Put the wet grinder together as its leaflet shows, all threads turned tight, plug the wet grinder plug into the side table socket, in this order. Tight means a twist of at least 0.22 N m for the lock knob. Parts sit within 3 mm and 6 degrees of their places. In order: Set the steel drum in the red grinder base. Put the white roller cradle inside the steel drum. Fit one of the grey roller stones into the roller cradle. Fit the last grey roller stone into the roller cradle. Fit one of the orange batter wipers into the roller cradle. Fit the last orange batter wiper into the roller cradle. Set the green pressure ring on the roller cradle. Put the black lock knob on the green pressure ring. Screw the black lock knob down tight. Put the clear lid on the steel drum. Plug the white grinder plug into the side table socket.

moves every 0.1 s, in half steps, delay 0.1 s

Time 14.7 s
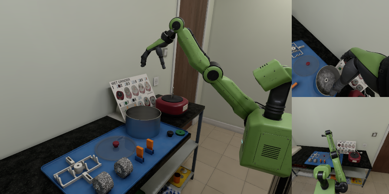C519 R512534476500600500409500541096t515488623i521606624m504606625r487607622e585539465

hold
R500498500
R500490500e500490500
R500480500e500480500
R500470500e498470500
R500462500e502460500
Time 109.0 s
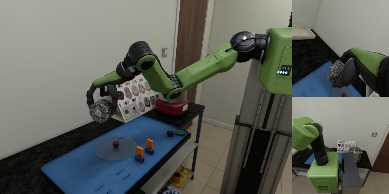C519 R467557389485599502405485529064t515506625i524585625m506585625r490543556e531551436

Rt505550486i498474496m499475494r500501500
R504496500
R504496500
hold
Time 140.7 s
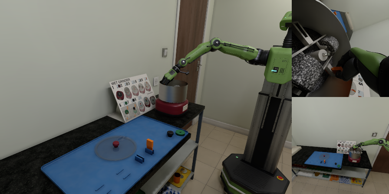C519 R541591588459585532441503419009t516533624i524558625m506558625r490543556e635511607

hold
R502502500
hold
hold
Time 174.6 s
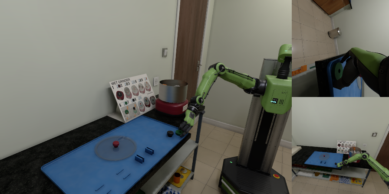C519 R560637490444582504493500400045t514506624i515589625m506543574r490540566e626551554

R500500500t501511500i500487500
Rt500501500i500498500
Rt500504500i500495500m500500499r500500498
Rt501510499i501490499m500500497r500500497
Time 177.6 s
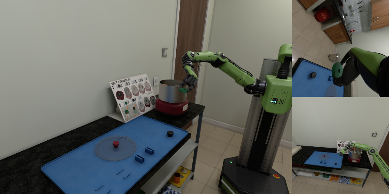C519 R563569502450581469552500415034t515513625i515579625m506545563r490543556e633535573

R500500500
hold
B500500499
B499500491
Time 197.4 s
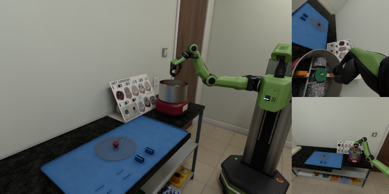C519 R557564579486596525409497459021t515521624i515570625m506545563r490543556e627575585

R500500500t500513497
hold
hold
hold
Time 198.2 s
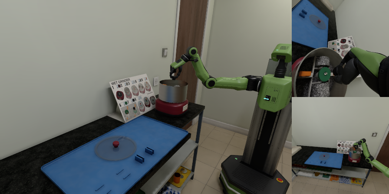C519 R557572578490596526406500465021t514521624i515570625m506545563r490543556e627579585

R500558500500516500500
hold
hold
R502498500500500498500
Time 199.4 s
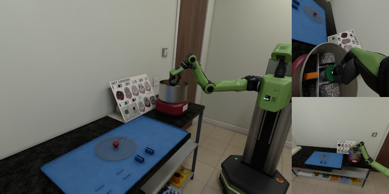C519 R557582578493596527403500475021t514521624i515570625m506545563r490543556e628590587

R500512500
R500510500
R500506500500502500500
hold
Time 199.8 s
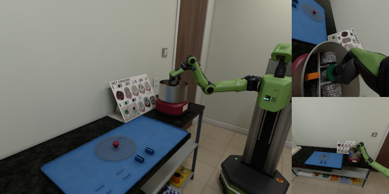C519 R557585577494596527403500477021t514521624i515570625m506545563r490543556e628592587

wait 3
Rt501506499i501493499
Rt500499500i500499500
R502500502492510499500t500498500i500501500
R500500502483520496500t500497500i500503500
R500500504479526496500t500497500i500503500
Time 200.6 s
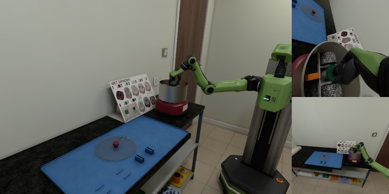C519 R557585577494597525402500480023t514520624i515572625m506545563r490543556e628592587

R500500504480526498500t500496500i500506500m500499503r500499502
R500498504482526498500m500499507r500499505
R500498502482528500500t501498500i500503500m500498507r500499505
R500500502482528500500m500499507r500499506
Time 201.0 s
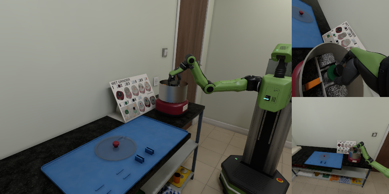C519 R557585578500599512400500498030t514516624i515577625m506544566r490542558e627590588

R500500502484526502500m500500505r500499505
R500500502490516501500r500499504
R500500500496506500500
Rm500500501
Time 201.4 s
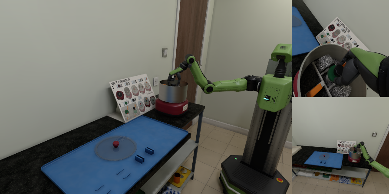C519 R557585578500600500401500516030t515515624i515578625m506543573r490541565e628591589

Rr500500501
R502500500
hold
Rt500505500i500495500
hold
Ri500495500
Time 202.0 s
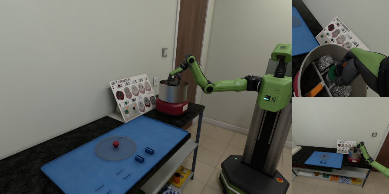C519 R557585578500600500401500516029t515516624i515577625m506543574r490540566e627591589

Rt500504500i500495500
Ri500495500
Rt500503500i500500499
Rt500501500i500496499
Rt500506499i501491499m500500498r500500498
Rt501511498i502486498m500500497r500500497
Rt501512497i502486497m500500497
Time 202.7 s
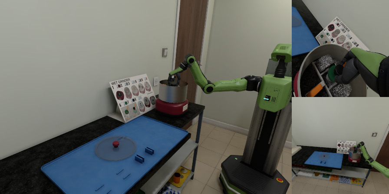C519 R557585578500600500401500516021t515522624i515572625m506543574r490540566e627591589

Rt501513498i502486497m500500497r500500497
Rm500500497r500500497
Rm500500497
Ri501486497m500500497r500500497
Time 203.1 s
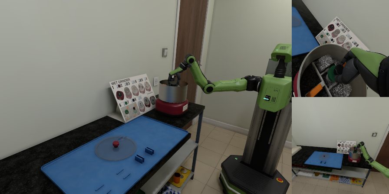C519 R557585578500600500401500516020t515523624i516571625m506543570r490540562e628591589

hold
Rt501512497m500500497r500501497
hold
hold
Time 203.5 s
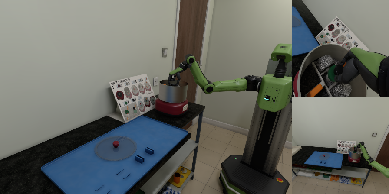C519 R557585578500600500401500516020t515523624i515571625m506543566r490541558e627591589

Rm500501498r500501498
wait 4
Rt501507499i501493499m500500501r500500501
Rt500496500i500504500m500500502r500499502
Rt498495500i502505500m500500503r500499503
Rt491497500i509502500m500500503
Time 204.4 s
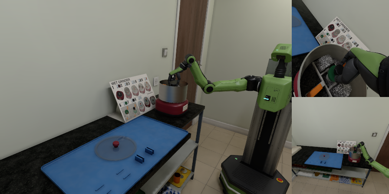C519 R557585578500600500401500516023t515521624i515573626m506544565r490542557e627591589

Rt484503500i516497500r500500502
Rt481509500i518492500m500500502
Rt487510500i511491500r500500502
Rt497511500i502490499m500500502
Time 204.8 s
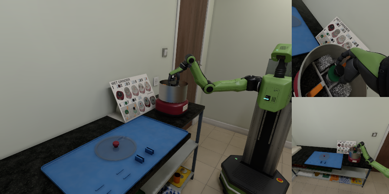C519 R557585578500600500401500516019t496523625i533570626m506544568r490541560e627591589

Rt507513500i494487498
Rt511514499i492486496
Rt512509500i493489497
Rt513508500i493490497r500500501
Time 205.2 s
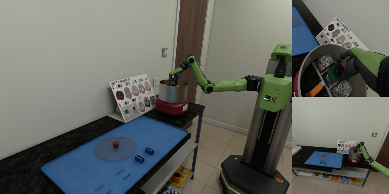C519 R557585578500600500401500516006t497533624i533563625m506544569r490541561e627591589

Rt512506500i492491497m500500501
Rt513507499i491491497
Rt515508498i491491496
Rt515509497i491490496
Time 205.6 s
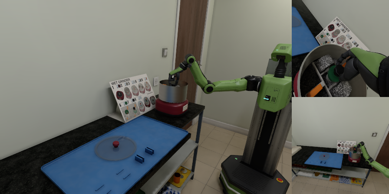C519 R557585578500600500401500516013t501528625i528567626m506544570r490541562e627591589

Rt515511496i492488496
Rt513513496i493487496
Rt511515496i495486496
Rt504499500i496502500
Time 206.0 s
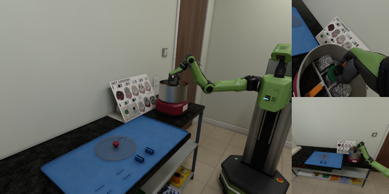C519 R557585578500600500401500516020t512522624i517571625m506544570r490541562e628591589

Rt502496500i499504500
Rt500496500i500505500
Rt495498500i506502500
Rt486502500i513498500
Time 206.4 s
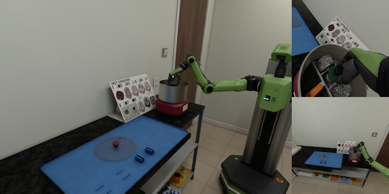C519 R557585578500600500401500516026t515519624i515575625m506544570r490541562e628591589

Rt481507500i518493500
Rt483509499i514491500
Rt493510499i506491499
Rt504513500i497488499
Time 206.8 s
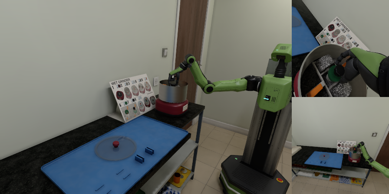C519 R557585578500600500401500516018t496524625i533569626m506544570r490541562e627591589

Rt511514500i493486497
Rt513509501i493489498
Rt512508500i493490497
Rt513508500i492491497
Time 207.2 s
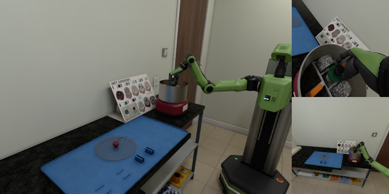C519 R557585578500600500401500516008t497530625i533563626m506544570r490541562e627591589

Rt513508498i491490496
Rt514509498i491490496
Rt515510497i491490496
Rt514512497i491489496
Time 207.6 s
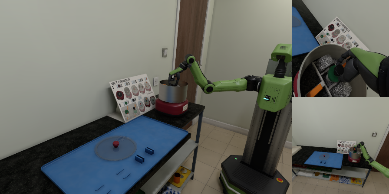C519 R557585578500600500401500516016t503525625i527568626m506544570r490541562e627591589

Rt514513496i492488496
Ri494487496
Rt505500500i496501500
Rt502498500i498503500
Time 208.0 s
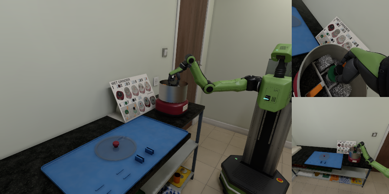C519 R557585578500600500401500516020t514522624i516571625m506544570r490541562e628591589

Rt501496500i499505500
Rt498497500i503503500
Rt490499500i510500500
Rt483505500i517495500
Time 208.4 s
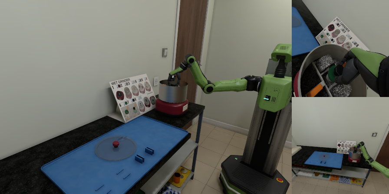C519 R557585578500600500401500516026t513519625i517576626m506544570r490541562e627591589

Rt482509499i518491500
Rt489510499i510491499
Rt500512500i501489499
Rt508514500i493487498
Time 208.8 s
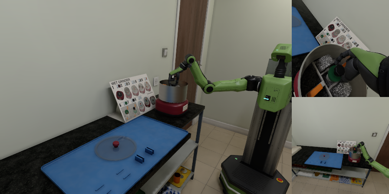C519 R557585578500600500401500516013t494527624i535566625m506544570r490541562e627591589

Rt511514499i492486497
Rt512509500i493490497
Rt512508500i492491497
Rt513508499i491491496
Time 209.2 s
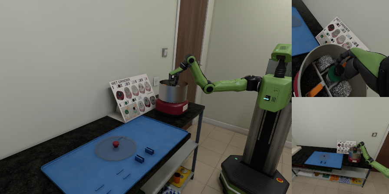C519 R557585578500600500401500516009t497530624i533563626m506544570r490541562e627591589

Rt514509498i491491496
Rt515510497i491490496
Rt515511497i491490496
Rt514513496i491489496
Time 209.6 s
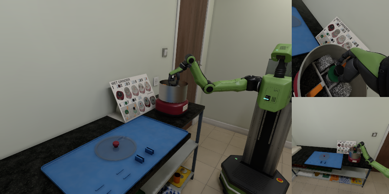C519 R557585578500600500401500516017t505525625i525568626m506544570r490541562e627591589

Rt512514496
Rt510515496i496486497
Rt503499500i497502500
Rt501496500i499505500
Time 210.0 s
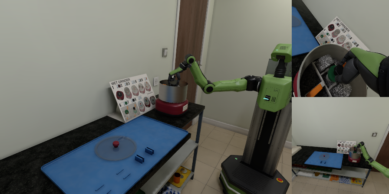C519 R557585578500600500401500516020t515522624i515571625m506544570r490541562e628591589

Rt499496500i501505500
Rt493498500i507502500
Rt485503500i514497500
Rt481508500i518492500
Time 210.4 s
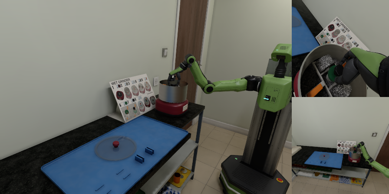C519 R557585578500600500401500516026t511518625i519575625m506544570r490541562e627591589

Rt486510499i514491500
Rt496511499i505490499
R500500500t506513500i496488498
Rt511514500i492486497
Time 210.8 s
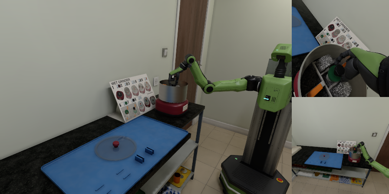C519 R557585578500600500401500516010t495530624i535564625m506544570r490541562e627591589

Rt512509501i493490498
Rt512508500i493490498
Rt513508499i492491497
Rt513508498i491491496
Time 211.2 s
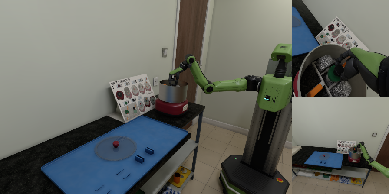C519 R557585578500600500401500516010t499529625i532564626m506544570r490541562e627591589

Rt514509498i491491496
Rt515511497i491490496
Rt514512497i491489497
Rt513514496i492488496
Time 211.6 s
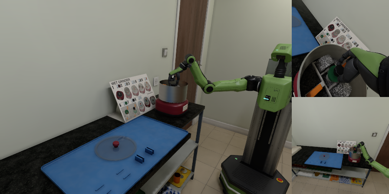C519 R557585578500600500401500516017t505525625i525568626m506544570r490541562e627591589

Rt511515496
Rt504500500i496501500
Rt502497499i498504500
Rt501496499i500505500
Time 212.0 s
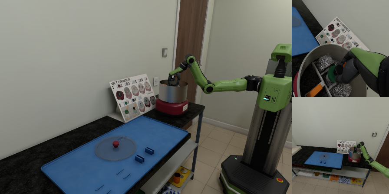C519 R557585578500600500401500516021t514522625i515571625m506544570r490541562e627591589

Rt496497500i504503500
Rt488500500i512499500
Rt482506500i517494500
Rt483510500i516491500
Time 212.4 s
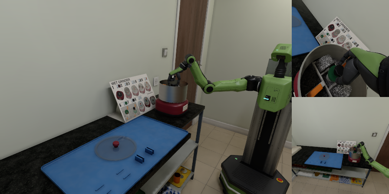C519 R557585578500600500401500516027t510518624i520575626m506544570r490541562e627591589

Rt491511500i508491500
Rt502512500i499489499
Rt510514500i493486497
Rt511513499i492487496
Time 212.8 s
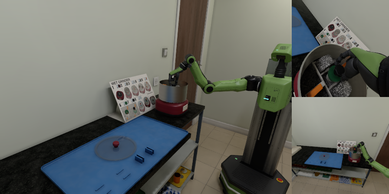C519 R557585578500600500401500516008t495530624i534563625m506544570r490541562e627591589

Rt512508500i493490497
Rt513508500i493491497
Rt514508499i492491496
Rt514509498i491491496
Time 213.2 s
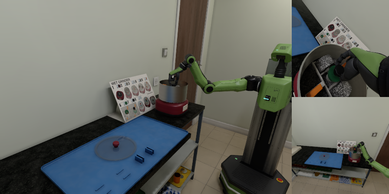C519 R557585578500600500401500516011t499529625i531564626m506544570r490541562e627591589

Rt515510497i490491496
Rt515511497i491490497
Rt514513497i492488497
Rt512515496i494487496
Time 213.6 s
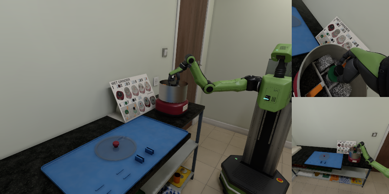C519 R557585578500600500401500516019t508523625i521570626m506544570r490541562e627591589

Rt510515496i496486496
Rt503498500i498503500
Rt502496499i500505500
Rt498496499i502505500
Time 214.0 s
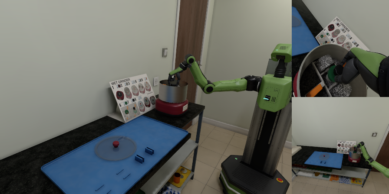C519 R557585578500600500401500516021t515521625i514571625m506544570r490541562e628591589

Rt492499500i509502500
Rt484504500i516496500
Rt481509500i518492500
Rt487510500i511491500
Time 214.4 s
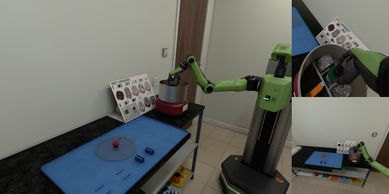C519 R557585578500600500401500516023t503520624i528573626m506544570r490541562e628591589

Rt497511500i502490499
Rt508514500i495487498
Rt511514499i492486496
Rt512509500i493490497
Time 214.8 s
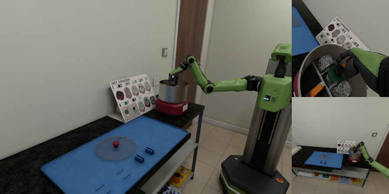C519 R557585578500600500401500516008t496531624i533563625m506544570r490541562e627591589

Rt512508500
Rt513508499i492491497
Rt514509498i491491496
Rt515509497i491491496
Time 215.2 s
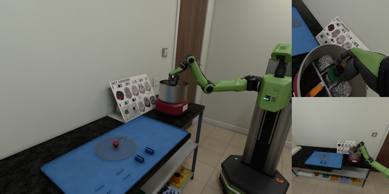C519 R557585578500600500401500516011t499528625i531564625m506544570r490541562e627591589

Rt515511497i491490496
Rt515513497i492489497
Rt513514497i493488497
Rt511515496i495487497
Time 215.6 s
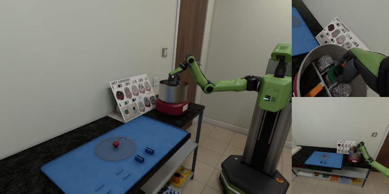C519 R557585578500600500401500516020t510522625i520570626m506544570r490541562e627591589

Rt504500499i496502500
Rt502497499i499505500
Rt500496500
Rt495498500i506503500
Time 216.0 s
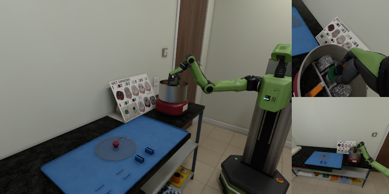C519 R557585578500600500401500516023t515521624i515573626m506544570r490541562e627591589

Rt486502500i513498500
Rt481507500i518493500
Rt484509500i515491500
Rt493510500i506490500
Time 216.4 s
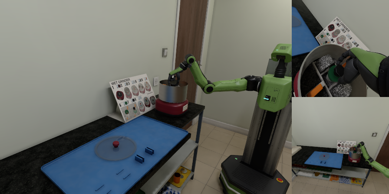C519 R557585578500600500401500516021t498522625i531571626m506544570r490541562e628591589

Rt504513500i497488498
Rt510515500i492486497
Rt513510500
Ri493490497
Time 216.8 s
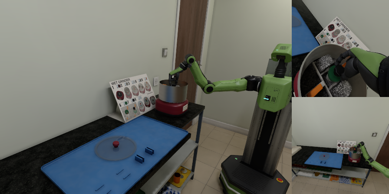C519 R557585578500600500401500516008t496531625i533563626m506544570r490541562e627591589

Rt513508499i492491496
Rt513508498i491491496
Rt514509498i491491496
R502500500t515511497i491490496
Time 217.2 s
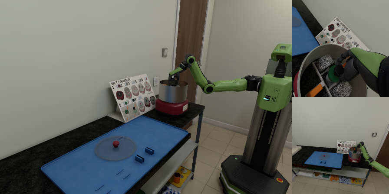C519 R557585578500600500401500516014t501526624i528566625m506544570r490541562e627591589

Rt515512497i492489497
Rt514514496i493488496
Rt512515496i495487496
Rt505500500i495501500
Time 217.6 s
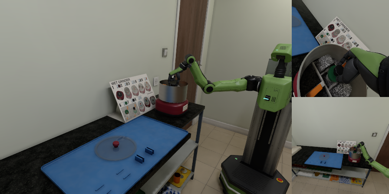C519 R557585578500600500401500516020t511522625i518570626m506544570r490541562e628591589

Rt503498500i498503500
Rt502496500i499505500
Rt498497500i503503500
Rt490500500i510500500
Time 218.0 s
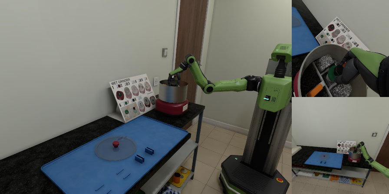C519 R557585578500600500401500516025t515519625i515575625m506544570r490541562e627591589

Rt482505500i516495500
Rt481509499i517491500
Rt489510499i510491500
Rt500512500i501489499
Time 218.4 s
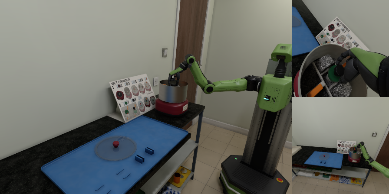C519 R557585578500600500401500516018t495524624i534569626m506544570r490541562e628591589

Rt509514500i494487497
Rt511514499i492486496
Rt512508500i493490497
Rt512507500i492491497
